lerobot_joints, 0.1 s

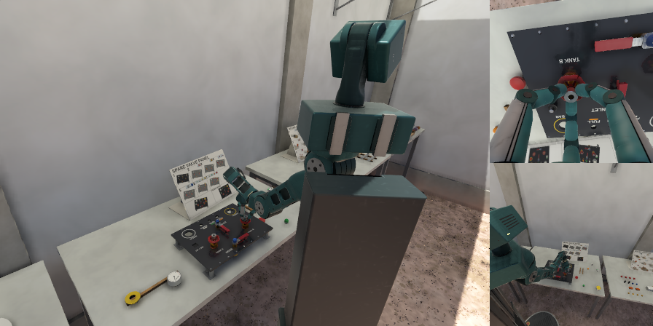R joints -35 36 63 -39 -113 -76, 494 214 127, 0 -1 -100, -17 99 -1, 17, tips 0 -17 152, 14 8 152, -14 8 153. Torso joints 796. Base. Camera -559 230 899, 91 0 -42, 2 -100 4
{"j1.pos": -35.2, "j2.pos": 35.6, "j3.pos": 63.1, "j4.pos": -39.4, "j5.pos": -112.7, "j6.pos": -75.8, "grip.pos": 11, "thumb_x.pos": 0.0, "thumb_y.pos": -17.1, "thumb_z.pos": 152.5, "index_x.pos": 14.0, "index_y.pos": 8.1, "index_z.pos": 152.4, "middle_x.pos": -14.5, "middle_y.pos": 8.4, "middle_z.pos": 152.6, "t1.pos": 796.0, "forward.pos": 0.0, "left.pos": 0.0, "turn_left.pos": 0.0}

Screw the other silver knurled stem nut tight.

{"j1.pos": -35.8, "j2.pos": 30.7, "j3.pos": 72.0, "j4.pos": -41.0, "j5.pos": -103.8, "j6.pos": -93.6, "grip.pos": 13, "thumb_x.pos": 0.0, "thumb_y.pos": -19.0, "thumb_z.pos": 152.5, "index_x.pos": 15.0, "index_y.pos": 8.6, "index_z.pos": 152.4, "middle_x.pos": -15.9, "middle_y.pos": 9.3, "middle_z.pos": 152.6, "t1.pos": 796.0, "forward.pos": 0.0, "left.pos": 0.0, "turn_left.pos": 0.0}
